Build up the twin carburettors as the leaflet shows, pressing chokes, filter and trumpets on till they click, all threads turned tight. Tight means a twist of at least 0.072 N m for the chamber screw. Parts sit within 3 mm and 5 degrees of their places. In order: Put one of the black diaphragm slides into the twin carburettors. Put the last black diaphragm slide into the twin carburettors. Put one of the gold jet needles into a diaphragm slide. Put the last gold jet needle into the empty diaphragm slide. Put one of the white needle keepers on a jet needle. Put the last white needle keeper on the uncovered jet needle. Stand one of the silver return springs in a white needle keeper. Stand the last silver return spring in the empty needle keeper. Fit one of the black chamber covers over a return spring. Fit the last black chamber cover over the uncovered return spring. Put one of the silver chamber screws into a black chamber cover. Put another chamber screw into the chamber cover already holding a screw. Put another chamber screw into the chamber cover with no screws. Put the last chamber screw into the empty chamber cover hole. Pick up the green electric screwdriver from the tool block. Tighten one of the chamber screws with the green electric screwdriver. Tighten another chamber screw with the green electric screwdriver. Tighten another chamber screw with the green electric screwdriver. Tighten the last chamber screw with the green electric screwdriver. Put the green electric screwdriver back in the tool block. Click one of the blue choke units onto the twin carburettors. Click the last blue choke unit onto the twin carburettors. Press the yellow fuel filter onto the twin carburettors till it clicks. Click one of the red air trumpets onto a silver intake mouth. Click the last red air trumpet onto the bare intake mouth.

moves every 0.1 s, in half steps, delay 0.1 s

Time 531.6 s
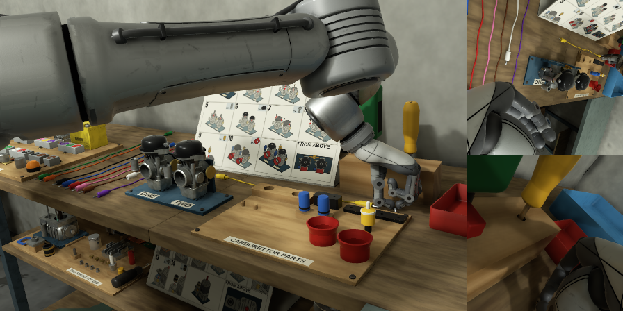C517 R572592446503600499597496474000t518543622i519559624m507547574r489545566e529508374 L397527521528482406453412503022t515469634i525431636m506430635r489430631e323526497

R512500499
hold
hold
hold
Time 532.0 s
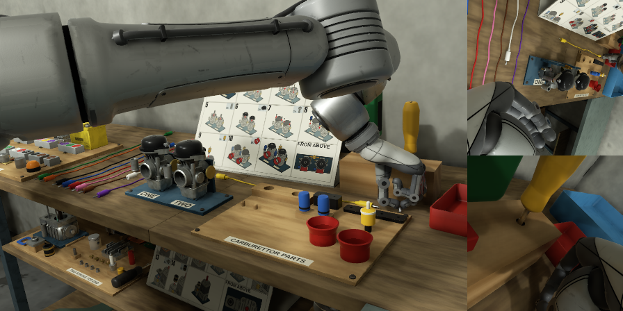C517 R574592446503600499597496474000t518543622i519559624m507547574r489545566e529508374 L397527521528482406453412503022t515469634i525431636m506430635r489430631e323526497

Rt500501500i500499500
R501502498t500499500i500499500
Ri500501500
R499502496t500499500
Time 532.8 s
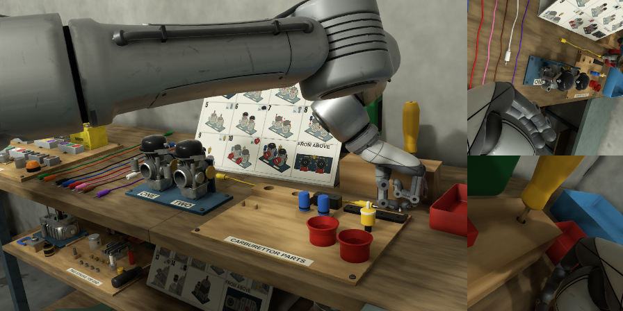C517 R574593446503600499597496474000t518540622i519562623m507547574r489545566e529509374 L397527521528482406453412503022t515469634i525431636m506430635r489430631e323526497

Rr500499504
Rm499501504r500499504
Rm500500502r500500503
Rm500500502
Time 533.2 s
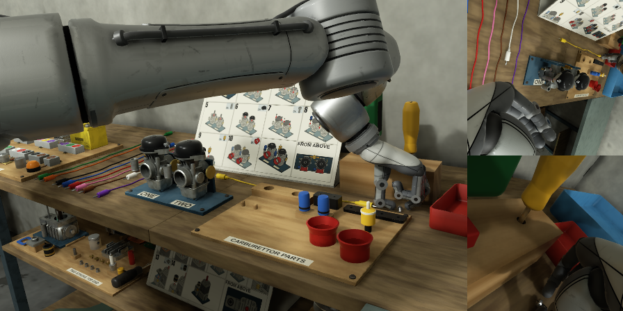C517 R574593446503600499597496474006t517535622i518567624m507547577r489543570e529509374 L397527521528482406453412503022t515469634i525431636m506430635r489430631e323526497

R500498498502502500500m500500502
R500498500502504500500
R499500502500506500500m500500502
R499502502
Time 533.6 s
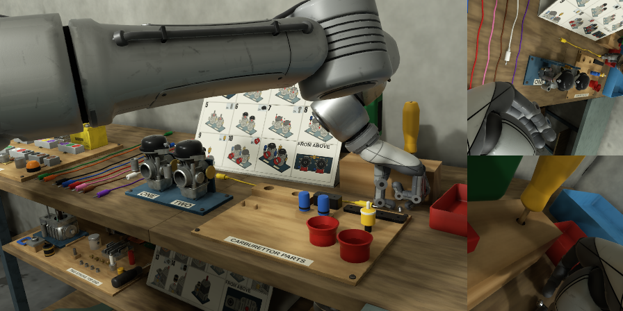C517 R574593447504600499596496472005t517535622i518567624m507547579r489544571e528509375 L397527521528482406453412503022t515469634i525431636m506430635r489430631e323526497

R500504500500502500500
hold
hold
R499500496
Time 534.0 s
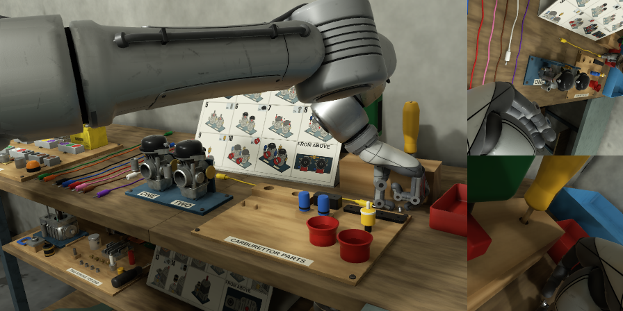C517 R574593447503600499596496471005t517535622i518567624m507547580r489544571e528510376 L397527521528482406453412503022t515469634i525431636m506430635r489430631e323526497

hold
hold
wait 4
R499502496t500503500i500497500
Rt501505500i501495500
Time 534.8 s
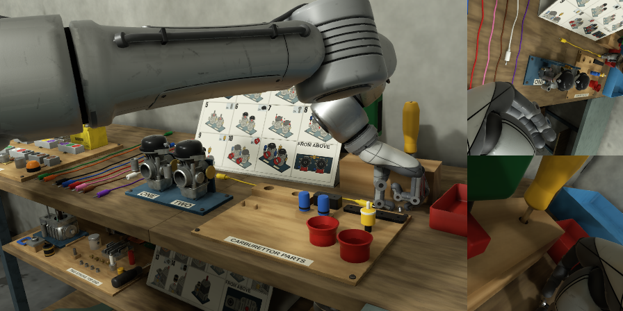C517 R574593447504600499596496471005t517535622i518567624m507547580r489544571e528510376 L397527521528482406453412503022t515469634i525431636m506430635r489430631e323526497

R501500496
Rt501505500i501495500
Rt501505500i500496500
Rt500501500i499500500
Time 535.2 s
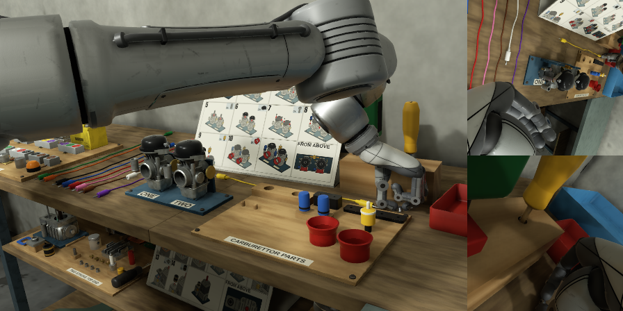C517 R574593447504600499596496471000t518540622i519562624m507547580r489544571e528510376 L397527521528482406453412503022t515469634i525431636m506430635r489430631e323526497

R500502498t500502499i500498499m500500499r500500499
Rt500504498i501496498m500500496r500500497
Rt500504498
Rt500504499m500500496r500500497
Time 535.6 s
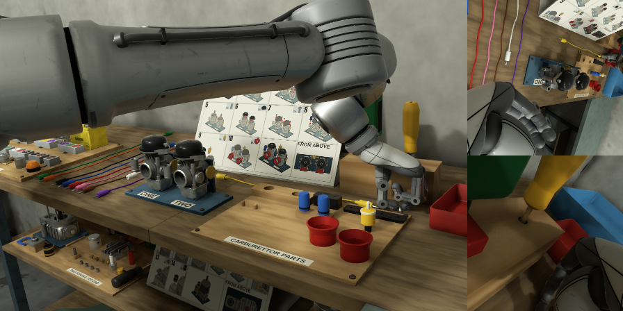C517 R574594447504600499596496471000t518541622i519561623m507547578r489544569e528510376 L397527521528482406453412503022t515469634i525431636m506430635r489430631e323526497

Rt500504499m500500497r500500497
Rt500504499m500500497r500500497
Rt500504499m500500497r500500497
hold
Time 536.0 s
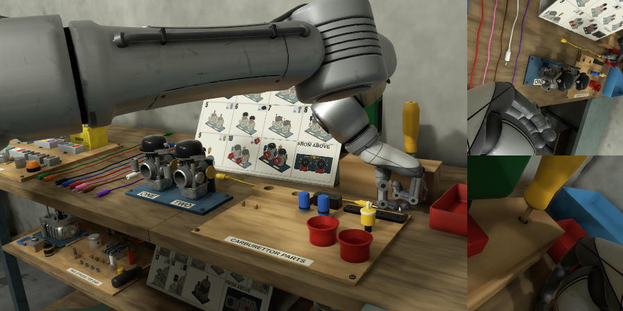C517 R574594447504600499596496471000t518542622i519561623m507547573r489544565e528510376 L397527521528482406453412503022t515469634i525431636m506430635r489430631e323526497

Rt500504499m500500497r500501498
hold
hold
Rt500504499m500501499r500501498
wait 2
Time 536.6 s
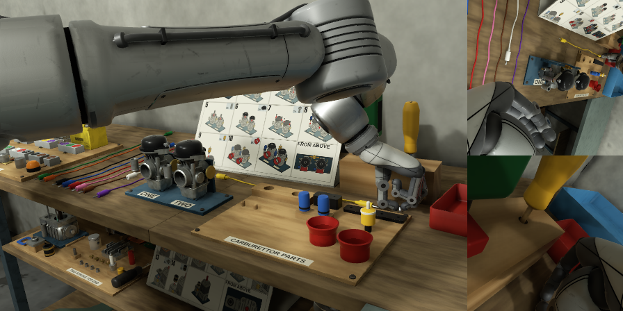C517 R574594447504600499596496471000t518542622i519561623m507548570r489545562e528510376 L397527521528482406453412503022t515469634i525431636m506430635r489430631e323526497

hold
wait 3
R500498498
R500496498
R499494496
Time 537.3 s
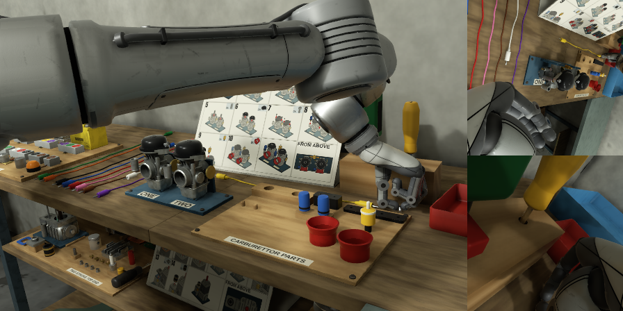C517 R574593447504600499596496471000t518542622i519561623m507548569r489546561e528509376 L397527521528482406453412503022t515469634i525431636m506430635r489430631e323526497

R499492496
hold
Rt500504498i501496498
hold
